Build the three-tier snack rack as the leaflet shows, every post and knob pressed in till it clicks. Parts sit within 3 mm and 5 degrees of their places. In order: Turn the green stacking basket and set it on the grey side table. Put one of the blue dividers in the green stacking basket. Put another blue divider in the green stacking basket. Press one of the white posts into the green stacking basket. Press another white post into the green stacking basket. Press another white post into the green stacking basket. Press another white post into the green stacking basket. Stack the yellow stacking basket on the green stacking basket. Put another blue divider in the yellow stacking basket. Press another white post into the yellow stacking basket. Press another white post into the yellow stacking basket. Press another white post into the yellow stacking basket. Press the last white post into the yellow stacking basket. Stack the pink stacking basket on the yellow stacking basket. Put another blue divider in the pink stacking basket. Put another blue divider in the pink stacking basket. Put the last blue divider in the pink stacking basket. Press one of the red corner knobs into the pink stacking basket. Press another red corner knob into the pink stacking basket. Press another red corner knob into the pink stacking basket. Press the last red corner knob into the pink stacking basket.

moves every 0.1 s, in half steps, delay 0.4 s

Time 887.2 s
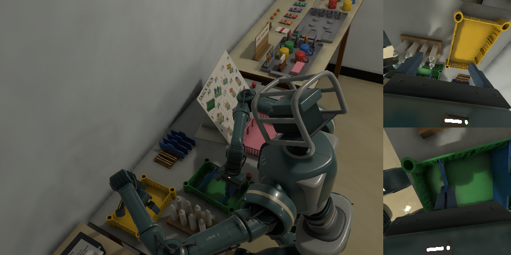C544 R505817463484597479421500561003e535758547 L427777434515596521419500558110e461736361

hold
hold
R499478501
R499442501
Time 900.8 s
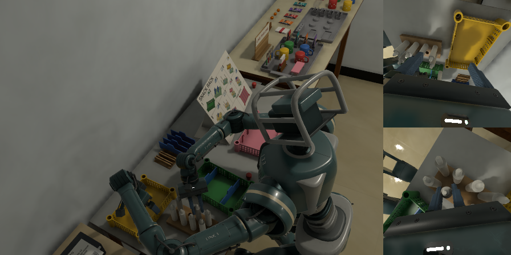C544 R474802436513585449403500477023e518762520 L427777434515596521419500558110e461736361

R568488559500522500500
R584500541500524500500
R590504517500522500500
R585504499501520499500
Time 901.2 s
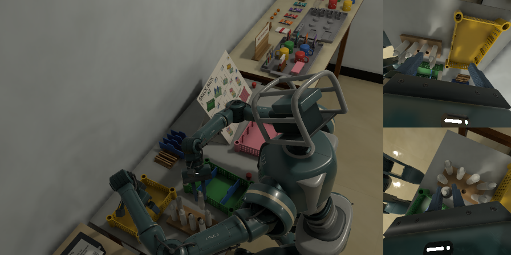C544 R479788443506585447401500488023e521755528 L427777434515596521419500558110e461736361

R570502488500516497500
R555502488499512499500
R535502491500508500500
hold
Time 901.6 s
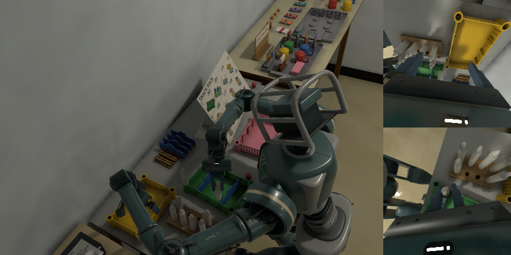C544 R497787450496585447400499505023e532755545 L427777434515596521419500558110e461736361

hold
R500500500
hold
hold
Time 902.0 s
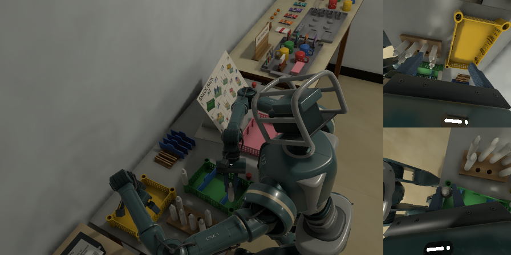C544 R507787448493585448401500514023e535754548 L427777434515596521419500558110e461736361

hold
R498502485
R496504469
R496504466
R497504473
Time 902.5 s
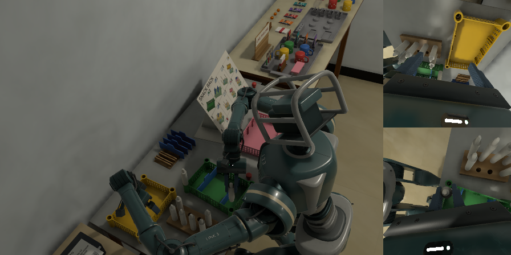C544 R508787448493585448401500513023e535754547 L427777434515596521419500558110e461736361

R498508482
R498510487499500499500
R498516493e497504494
R500520497
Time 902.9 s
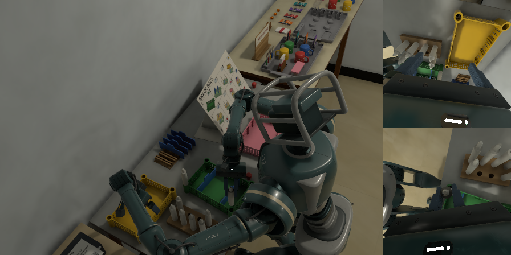C544 R507788443493585448401500513023e531754543 L427777434515596521419500558110e461736361

R500520500
R501516501
R500510500
hold
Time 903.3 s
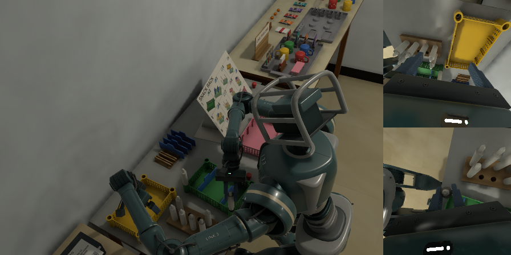C544 R506791440493585447401501513023e529755541 L427777434515596521419500558110e461736361

hold
hold
R500508500
R500516500
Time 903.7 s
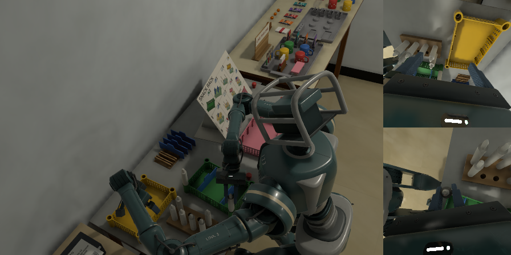C544 R506794439493585447401500513023e530757541 L427777434515596521419500558110e461736361

R500520500501500499500
R500518500503500500500
R501520501
R501526501504502498500
